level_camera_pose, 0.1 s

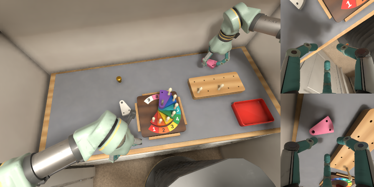R 325 605 466, 0 100 -1, 3 -1 -100, 55, tips 0 -36 146, 31 18 146, -31 17 146. L -90 559 64, 0 100 0, 100 0 2, 55, tips 0 35 147, 30 -18 146, -31 -18 146. Base. Camera 683, -5 90 43, 100 5 0
R581651366500600499503499400055t500500500i500500500m500500500 L477640266500600500600500502055t500500500i500500500m500500500 B500500500

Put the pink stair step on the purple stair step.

R588656372500600500470500404055i499499500m499500500 L478640266501600500600499502055m501500500
